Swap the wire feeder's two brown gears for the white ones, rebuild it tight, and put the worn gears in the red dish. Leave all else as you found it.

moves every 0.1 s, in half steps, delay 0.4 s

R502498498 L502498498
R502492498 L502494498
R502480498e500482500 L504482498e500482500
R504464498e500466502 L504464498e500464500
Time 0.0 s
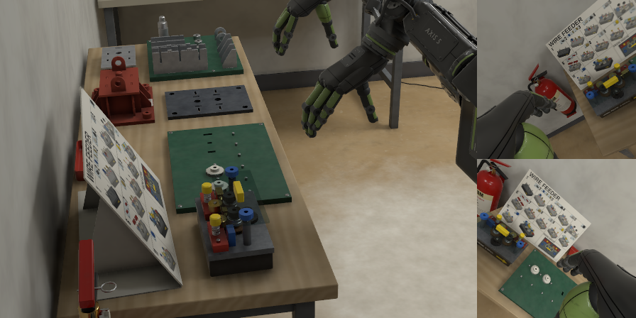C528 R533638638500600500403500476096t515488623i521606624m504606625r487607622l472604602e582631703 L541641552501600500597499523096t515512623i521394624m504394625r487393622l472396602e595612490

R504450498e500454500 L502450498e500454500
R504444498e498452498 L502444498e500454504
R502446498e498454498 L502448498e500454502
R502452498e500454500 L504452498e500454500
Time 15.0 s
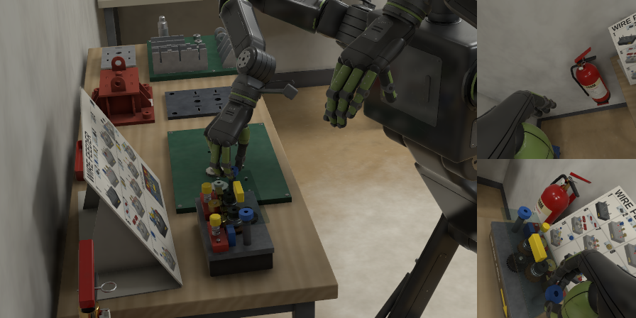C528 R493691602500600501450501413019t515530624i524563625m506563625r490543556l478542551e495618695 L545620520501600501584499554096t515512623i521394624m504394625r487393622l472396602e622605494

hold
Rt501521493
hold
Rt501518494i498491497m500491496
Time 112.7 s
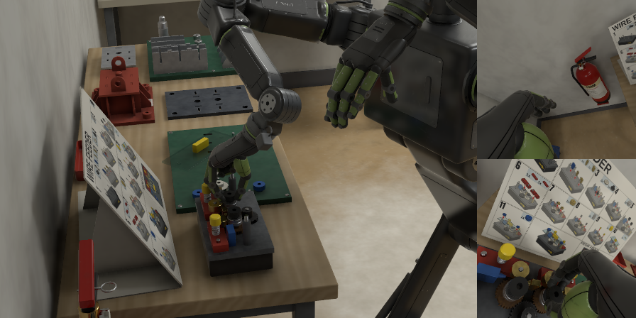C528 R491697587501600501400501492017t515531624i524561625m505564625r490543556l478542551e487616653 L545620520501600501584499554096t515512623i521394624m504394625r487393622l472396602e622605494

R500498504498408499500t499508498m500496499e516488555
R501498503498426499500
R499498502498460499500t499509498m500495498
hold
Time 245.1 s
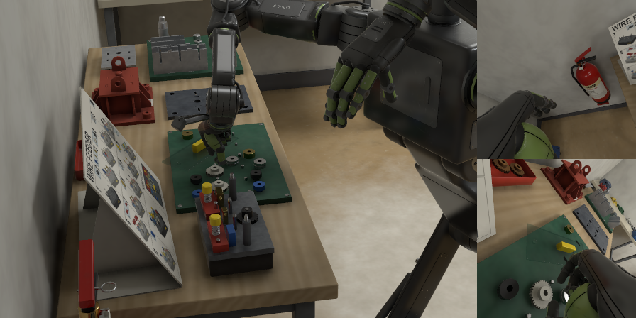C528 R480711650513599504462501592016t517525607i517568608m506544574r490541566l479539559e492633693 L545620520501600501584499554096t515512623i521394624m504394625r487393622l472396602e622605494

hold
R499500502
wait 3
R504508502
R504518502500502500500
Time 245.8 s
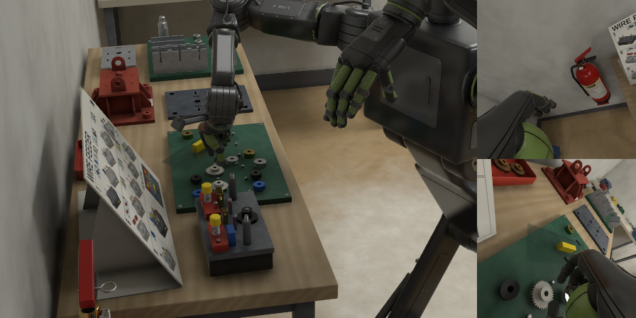C528 R480711650513599504462501592016t517525607i517568608m506544574r490541566l479539559e492633693 L545620520501600501584499554096t515512623i521394624m504394625r487393622l472396602e622605494

R502522501
R502522501
R502520501
R502518501
R502510501
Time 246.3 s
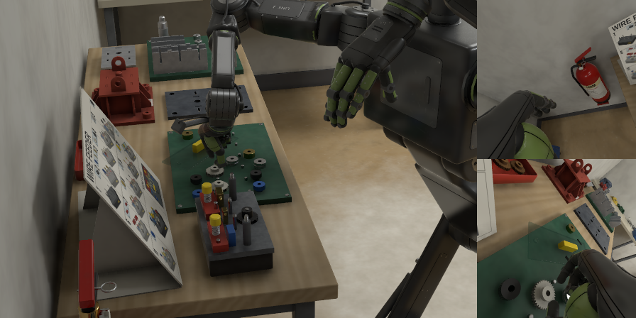C528 R480714650514599504462501593016t517525607i517568608m506544574r490541566l479539559e491634692 L545620520501600501584499554096t515512623i521394624m504394625r487393622l472396602e622605494

hold
hold
Rt501505500i501495500
hold
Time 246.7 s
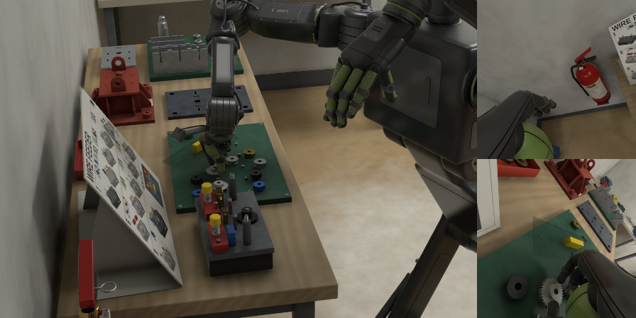C528 R480719651513599504463501593016t517525607i517568608m506544574r490541566l479539559e491636691 L545620520501600501584499554096t515512623i521394624m504394625r487393622l472396602e622605494

Ri500495500
Rt499498499i500495500
Ri500495500
Rt500500499i500499499
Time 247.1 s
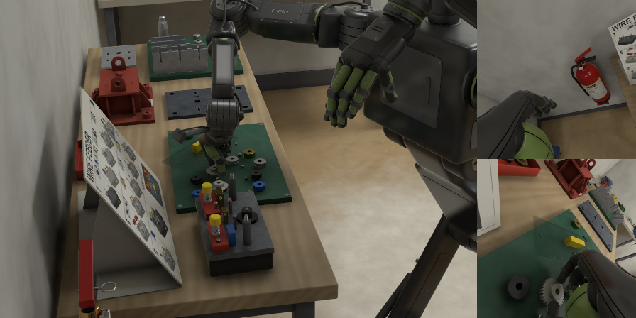C528 R480719651513599504463501593012t517527607i518565608m506544574r490541566l479539559e491636691 L545620520501600501584499554096t515512623i521394624m504394625r487393622l472396602e622605494

Rt501505499i500499499m500500498r500500498l500500498
Rt501508498i500498498m500500497r500500497l501500497
R502490501t501506498m500500497
R502474501t501506498i501494498m500500497r500500497l501501497
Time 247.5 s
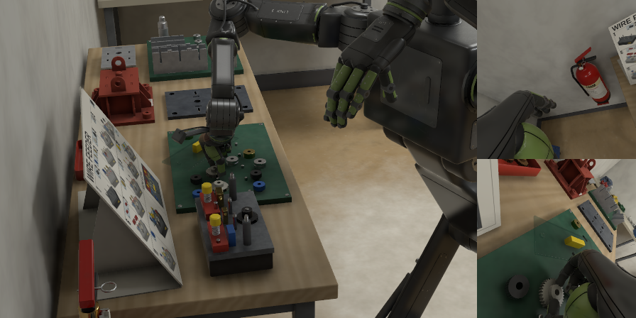C528 R480719650513599504463501593011t517526606i518560608m506544574r490541566l479539559e491636691 L545620520501600501584499554096t515512623i521394624m504394625r487393622l472396602e622605494

R502454501m500500497r500500497
R503434499t500505498m500500497l500500498
R503422493500502500500i501493497m500500497r500500497l500500498
R505414478500504500500
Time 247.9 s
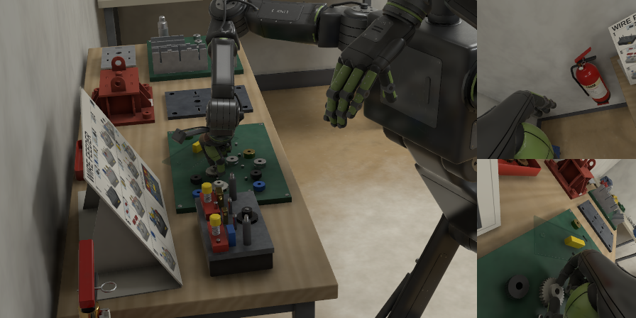C528 R480718651513599504463501593008t518530606i518562607m507544571r490540563l479539557e491635692 L545620520501600501584499554096t515512623i521394624m504394625r487393622l472396602e622605494

R510418456500506500500m500500497r500501497l500501498e489452465
R514426432501506498500e482430431
R516438407500508500500m500500497l500501498e479428402
R522452388500510500500m500501498r499501499e483434377
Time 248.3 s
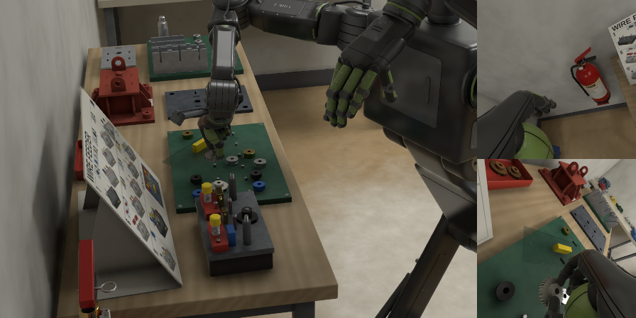C528 R480704649513599504463501593007t518531606i518562608m507544567r490540559l479540554e492630694 L545620520501600501584499554096t515512623i521394624m504394625r487393622l472396602e622605494

R525466376500510500500e488452371
R526476370500510500500e499464362
R524486373500508500500m500500499r500501499e509476364
R523494381498508499500e516490378
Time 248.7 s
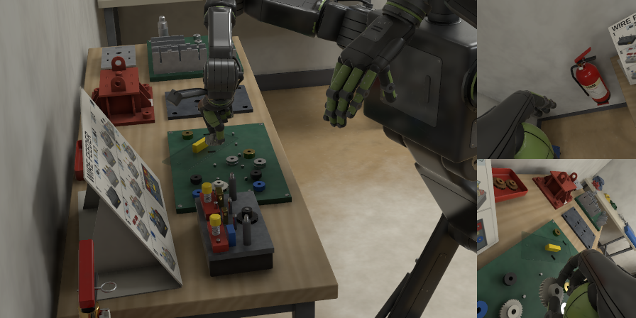C528 R483689634513599504468501595007t518531607i518562608m507544564r490541557l478541552e489615675 L545620520501600501584499554096t515512623i521394624m504394625r487393622l472396602e622605494

R522504394498508499500
R518514414498506499500
R510526441
R505540467497502501500
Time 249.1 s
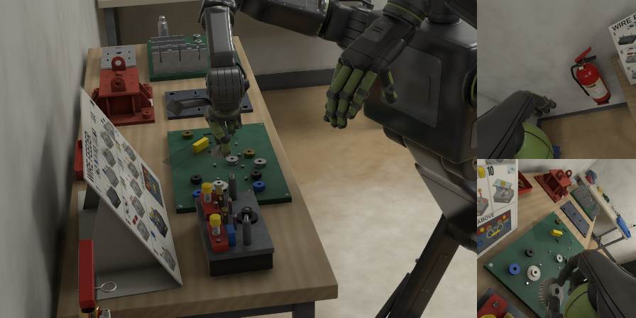C528 R488685606513599504475500597008t518531607i518562608m507545563r490542556l478541551e490610646 L545620520501600501584499554096t515512623i521394624m504394625r487393622l472396602e622605494

R503544488
R501538498
R499524502
hold
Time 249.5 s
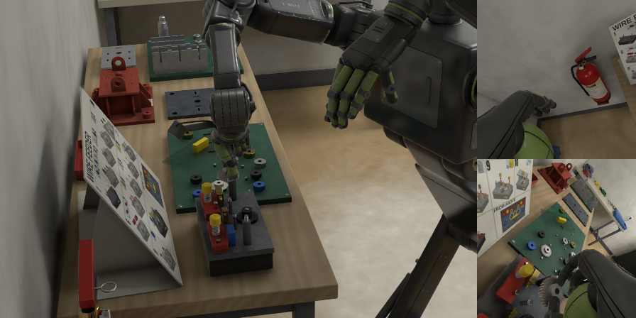C528 R491689589514599503479500598008t518531607i518562608m507545562r490543556l478541551e492615632 L545620519501600501584499554096t515512623i521394624m504394625r487393622l472396602e622605494

hold
R501498503
hold
hold
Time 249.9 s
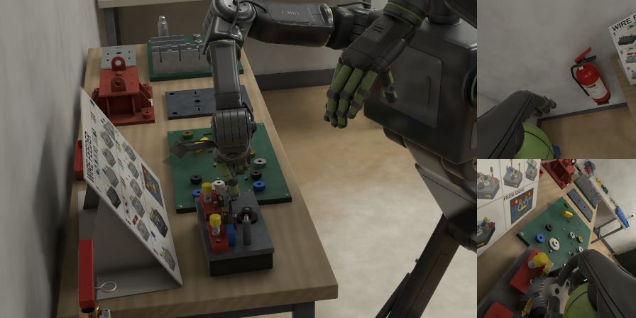C528 R492697588514599503479500598008t518531607i518562608m507545562r490543556l478541551e492619630 L545620520501600501584499554096t515512623i521394624m504394625r487393622l472396602e622605494

R500498504
R499498506
hold
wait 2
R502502505
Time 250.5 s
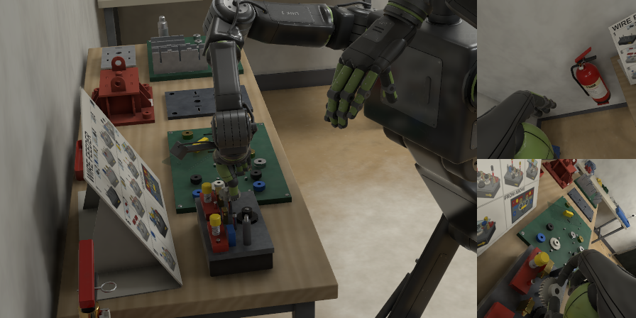C528 R492697588514599502479501598008t518531607i518562608m507545562r490543556l478541551e492619630 L545620520501600501584499554096t515512623i521394624m504394625r487393622l472396602e622605494

R502504505501500498500
R500510504
R501514503500500500500
R501516503
R501514503
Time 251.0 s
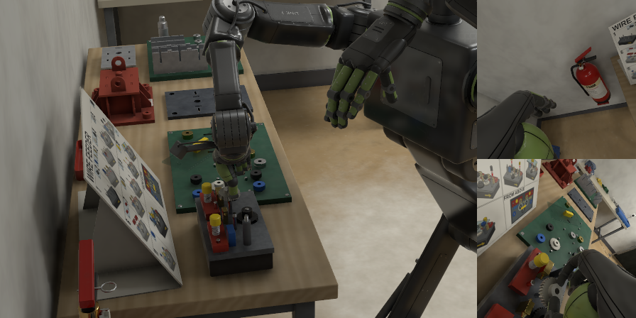C528 R492697588514599502479501598008t518531607i518562608m507545562r490543556l478541551e492619631 L545620520501600501584499554096t515512623i521394624m504394625r487393622l472396602e622605494

R501510503
R501506503
hold
R500500504
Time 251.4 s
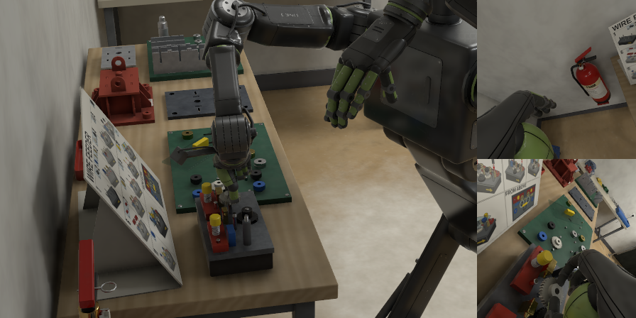C528 R492700588514599503479500598008t518531607i518562608m507545562r490543556l478541551e491621630 L545620520501600501584499554096t515512623i521394624m504394625r487393622l472396602e622605494

hold
hold
R501508503
R501518503
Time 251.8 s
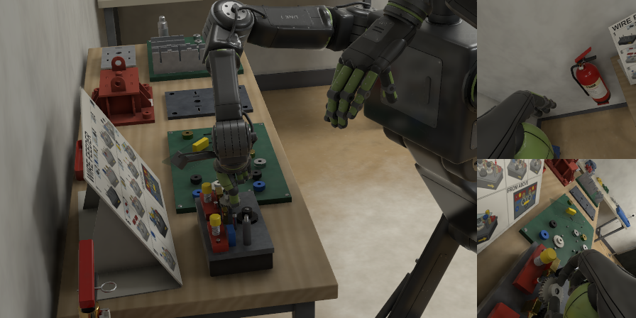C528 R492702588514599503479500598008t518531607i518562608m507545562r490543556l478541551e491622630 L545620520501600501584499554096t515512623i521394624m504394625r487393622l472396602e622605494

R501522503
R501520503
R501516503
R501510503
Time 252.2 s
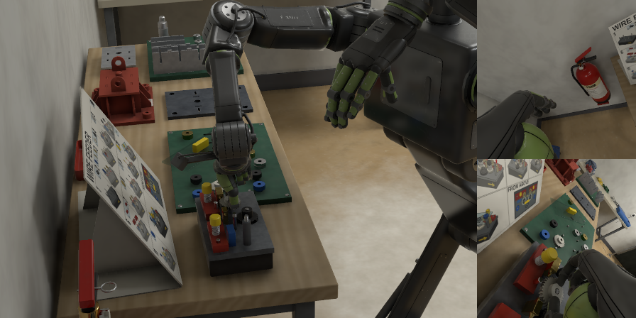C528 R492704588514599503479500598008t518531607i518562608m507545562r490543556l478541551e491623629 L545620520501600501584499554096t515512623i521394624m504394625r487393622l472396602e622605494

R501504503
hold
hold
Rt500502499i501496498
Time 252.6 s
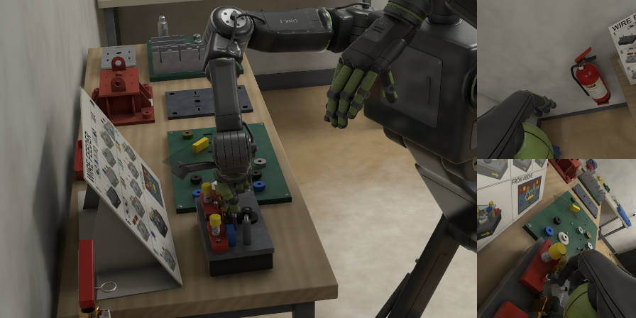C528 R492708588514599503479500598008t518531607i518562608m507545562r490543556l478541551e491625629 L545620520501600501584499554096t515512623i521394624m504394625r487393622l472396602e622605494

Rt500500501i500499500
Rt500498500i500502500
Rt500495500i500504500
Rt500495501i500505500
Rt499497500i499504500
Rt500499499
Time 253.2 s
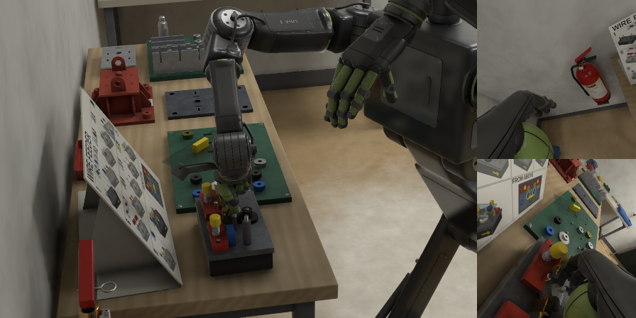C528 R492708588514599503479500598009t518530607i518563608m507545562r490543556l478541551e491626629 L545620520501600501584499554096t515512623i521394624m504394625r487393622l472396602e622605494

Rt500500499i499502500
R501490503
R501472503
R499450502e504466506
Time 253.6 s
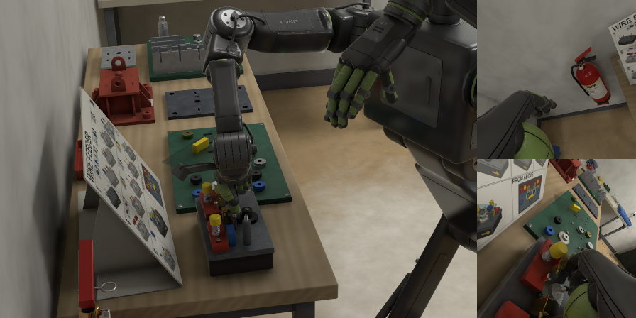C528 R492708588514599503479500598016t517526607i517567608m507545562r490543556l478541551e491626629 L545620520501600501584499554096t515512623i521394624m504394625r487393622l472396602e622605494

R501434503500498500500m500499505r500500503l500500503
R501428503500494500500m500499506r500499504l500499503
R500434504500492500500m500500506r500498507l501498506
R498444514500492500500m500500506r500499504l500499504
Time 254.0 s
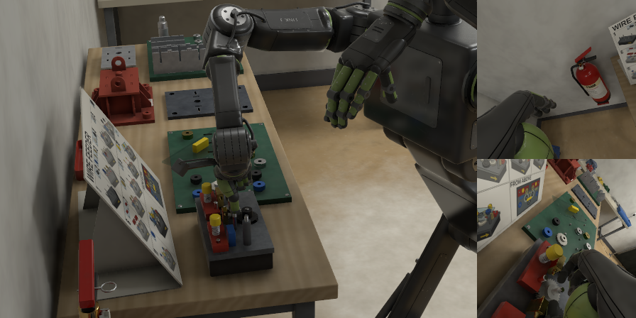C528 R492703588514599502479500598016t518526606i517568608m507545562r490543556l478541551e491622629 L545620520501600501584499554096t515512623i521394624m504394625r487393622l472396602e622605494

R496458529500492500500m500500506r500501503l500500503
R492472549500492500500r500500502l500500502
R489486571500490500500r500500502
R485498589500486500500
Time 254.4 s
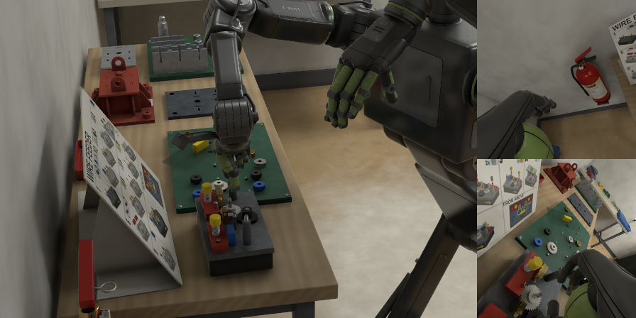C528 R491689589514599503474500597016t518526606i517568608m507544570r490541562l479540556e492614633 L545620520501600501584499554096t515512623i521394624m504394625r487393622l472396602e622605494

R481508605501480498500r500499501l501500501
R479520609501478498500r500499501e493498597
R482536608502480501500r500499501
R485552594502482501500
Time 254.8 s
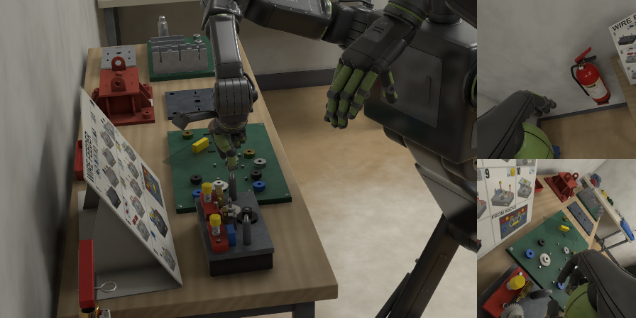C528 R489686603513599504467501594016t518526606i517568608m507544574r490541564l478539558e490610647 L545620520501600501584499554096t515512623i521394624m504394625r487393622l472396602e622605494

R488566573502484501500
R491570551502486501500
R495568531500488500500
R499558517500492500500e491544507
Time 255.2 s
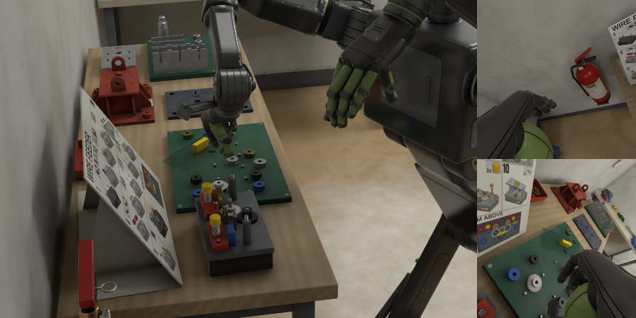C528 R485693625513599506453501588016t518526606i517568608m507544574r490540566l479540559e489612667 L545620520501600501584499554096t515512623i521394624m504394625r487393622l472396602e622605494

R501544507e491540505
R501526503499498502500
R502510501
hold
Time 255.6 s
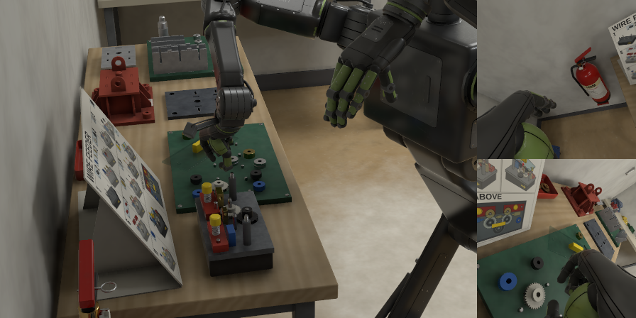C528 R483708633513599508445501584016t518526606i517568608m507544574r490540566l479540559e487621672 L545620520501600501584499554096t515512623i521394624m504394625r487393622l472396602e622605494

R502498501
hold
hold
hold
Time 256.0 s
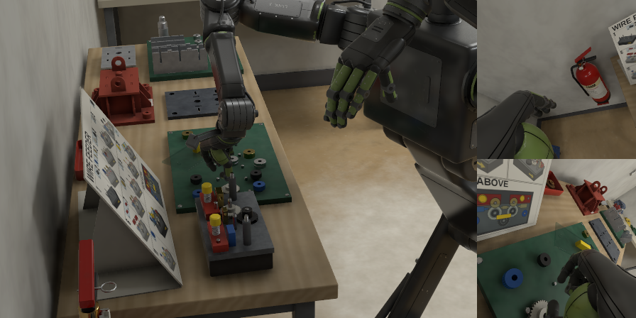C528 R483712633512599507444501583016t518526606i517568608m507544574r490540566l479540559e486624672 L545620520501600501584499554096t515512623i521394624m504394625r487393622l472396602e622605494

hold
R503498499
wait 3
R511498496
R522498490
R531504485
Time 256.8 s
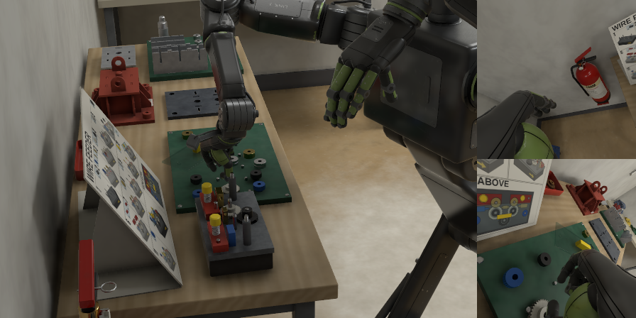C528 R483712632512599507444501583016t518526606i517568608m507544574r490540566l479540559e486624671 L545620520501600501584499554096t515512623i521394624m504394625r487393622l472396602e622605494

R531510485
R522520490
R511526496
R502526501
R501522503
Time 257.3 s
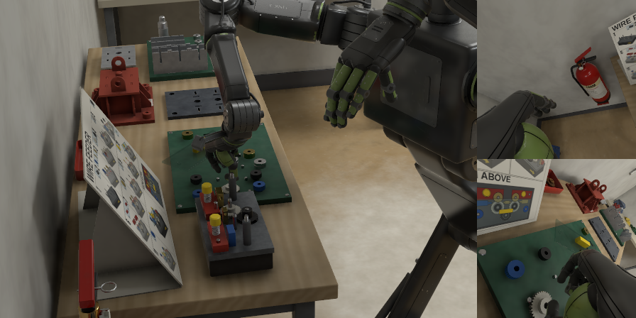C528 R488712630512599507444501583016t518526606i517568608m507544574r490540566l479540559e485625667 L545620520501600501584499554096t515512623i521394624m504394625r487393622l472396602e622605494

hold
R502502501
hold
hold
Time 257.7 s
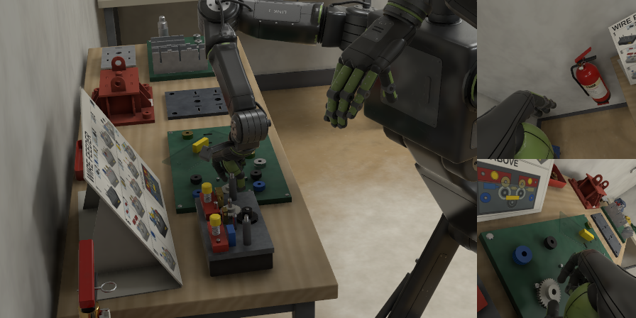C528 R490718629512599507444501583016t518526606i517568608m507544574r490540566l479540559e485628665 L545620520501600501584499554096t515512623i521394624m504394625r487393622l472396602e622605494

Rt500505500i501495500
hold
hold
Ri500495500
Rt500497500i499500500
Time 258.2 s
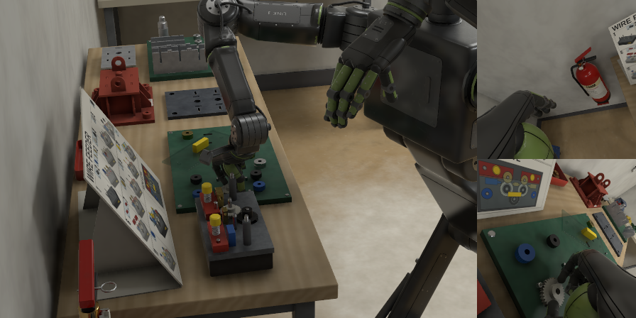C528 R490719629512599507444501583014t518526606i517568607m507544574r490540566l479540559e485629665 L545620520501600501584499554096t515512623i521394624m504394625r487393622l472396602e622605494

Rt500499499i500498499
Rt500503498i501497498m500500497r500500498l500500498
Rt500506498i501494498r500500497
R501490503m500500497l500500497
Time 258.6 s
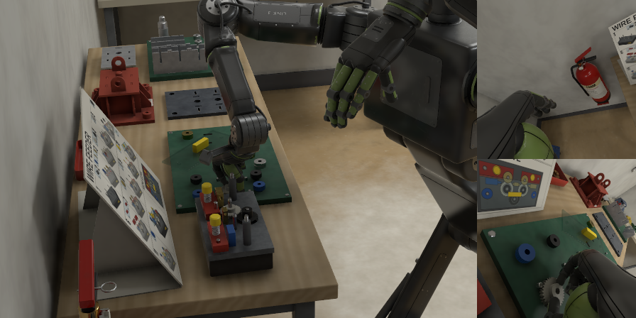C528 R490719629512599507444501583009t518529607i518563608m507544574r490540566l479540559e485628665 L545620520501600501584499554096t515512623i521394624m504394625r487393622l472396602e622605494

R501478503t501505499i501494498m500500497r500500497
R502460501i501494498m500500497r500500497l501501498
R503444499500502500500t500506498i501493497m500500497l501501498
R503428493500508500500m500500497r500500497l500501498
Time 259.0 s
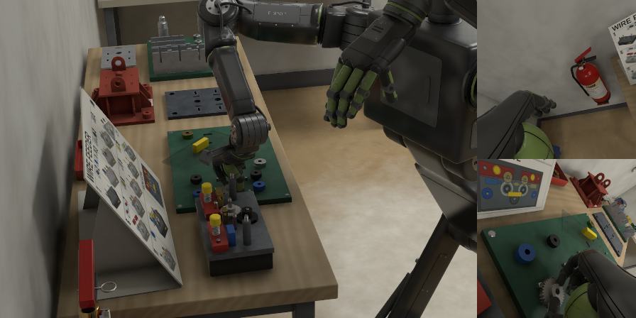C528 R490718629512599507444501583008t518530606i518562607m507544571r490540563l479540557e485628665 L545620520501600501584499554096t515512623i521394624m504394625r487393622l472396602e622605494

R503416484500512500500
R504414465500516500500t500505498m500500497r500501497l500500498e509454480
R505420443500520500500
R506430422500522500500m500500497l500501498
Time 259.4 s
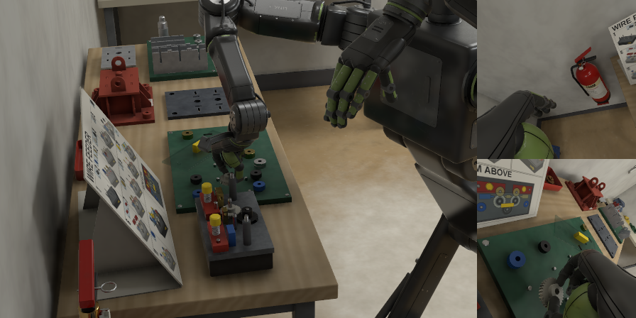C528 R490707628512599507446501584007t518531606i518562608m507544567r490540560l479541554e486622668 L545620520501600501584499554096t515512623i521394624m504394625r487393622l472396602e622605494

R509446404501524498500e514462403
R511462389501526498500m500501499r499501499e519470386
R510476380500528500500e522492383
R511490385500526500500
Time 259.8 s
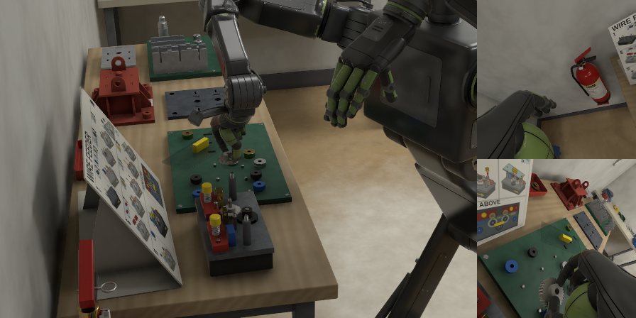C528 R490690617513599505458501591007t518531606i518562608m507544564r490541557l479541552e488614660 L545620520501600501584499554096t515512623i521394624m504394625r487393622l472396602e622605494

R509496395497524501500r500502499l500500499
R508506410497520501500
R508518427497514501500
R504532450497510501500
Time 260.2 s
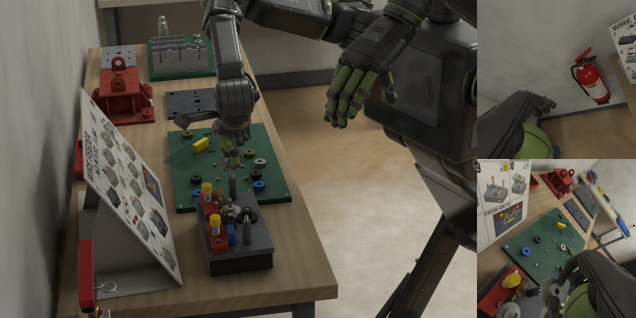C528 R492685592514599504477499597008t518531606i518562608m507545563r490542556l478542551e492611635 L545620519501600501584499554096t515512623i521394624m504394625r487393622l472396602e622605494

R501542472499508502500
R500542489
R501534498498502499500
R499520502
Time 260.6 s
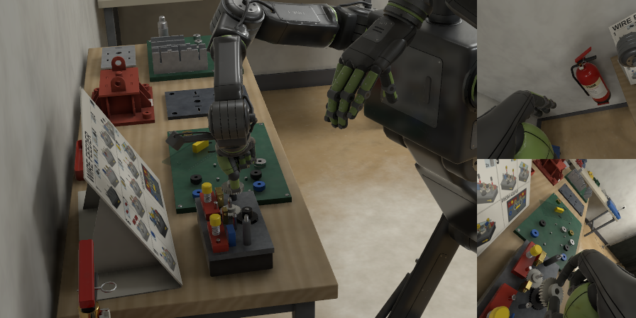C528 R494689575514599502489500599008t518531606i518562608m507545563r490543556l478542551e497618620 L545620520501600501584499554096t515512623i521394624m504394625r487393622l472396602e622605494

R500508504
hold
hold
hold
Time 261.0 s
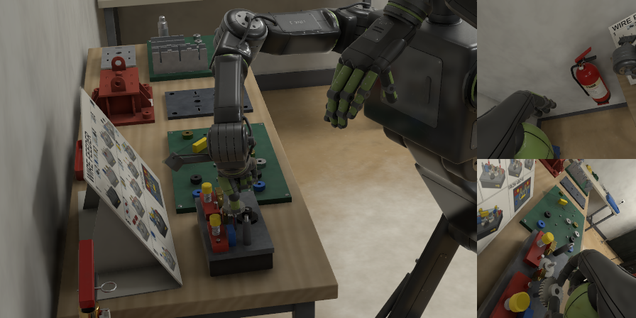C528 R494696573515599501492500600008t518531606i518562608m507545563r490543556l478542551e498624617 L545620520501600501584499554096t515512623i521394624m504394625r487393622l472396602e622605494

hold
hold
R500498504
hold
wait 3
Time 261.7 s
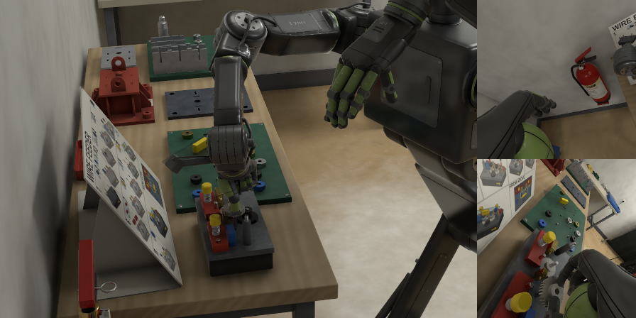C528 R494697573515599501491500600008t518531606i518562608m507545563r490543556l478542551e497624617 L545620520501600501584499554096t515512623i521394624m504394625r487393622l472396602e622605494

R502502505
R502508505499500502500
R501514503
R501516503
R501516503
R499510502
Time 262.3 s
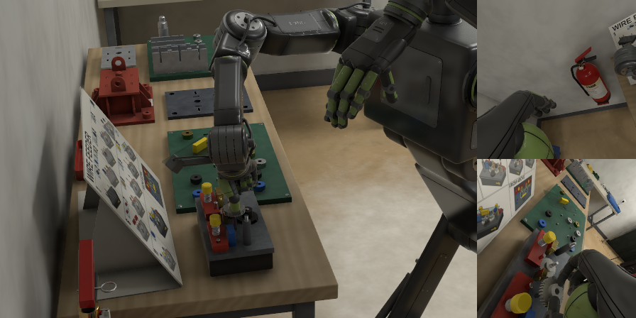C528 R494698573514599501491501600008t518531606i518562608m507545563r490543556l478542551e497624617 L545620520501600501584499554096t515512623i521394624m504394625r487393622l472396602e622605494

R499506502
hold
hold
hold
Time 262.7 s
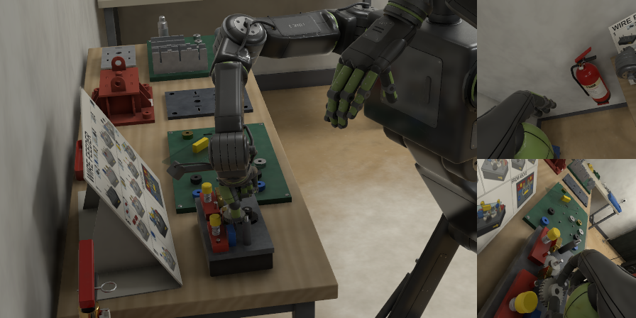C528 R494701573514599501491500600008t518531606i518562608m507545563r490543556l478542551e497626617 L545620520501600501584499554096t515512623i521394624m504394625r487393622l472396602e622605494

R500508504t499504498
R500518504
R501522503
R501520503
R501516503
